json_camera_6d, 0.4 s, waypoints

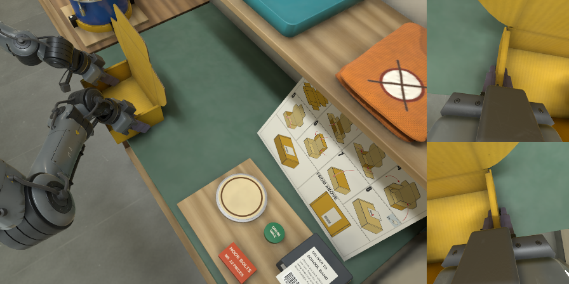R -214 -50 966, 48 22 85, 55 68 -48, 15. L -336 -208 1062, 44 18 88, 54 73 -42, 13. Base. Camera 1638, -1 -50 -87
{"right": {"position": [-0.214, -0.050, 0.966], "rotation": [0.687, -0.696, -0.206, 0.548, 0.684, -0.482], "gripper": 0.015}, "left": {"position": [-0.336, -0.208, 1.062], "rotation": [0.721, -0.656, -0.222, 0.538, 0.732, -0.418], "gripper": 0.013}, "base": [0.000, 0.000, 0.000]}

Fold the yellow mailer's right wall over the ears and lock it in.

{"right": {"position": [-0.210, -0.045, 0.971], "rotation": [0.669, -0.712, -0.214, 0.545, 0.665, -0.510], "gripper": 0.013}, "left": {"position": [-0.337, -0.203, 1.074], "rotation": [0.718, -0.644, -0.264, 0.522, 0.750, -0.407], "gripper": 0.006}, "base": [0.000, 0.000, 0.000]}
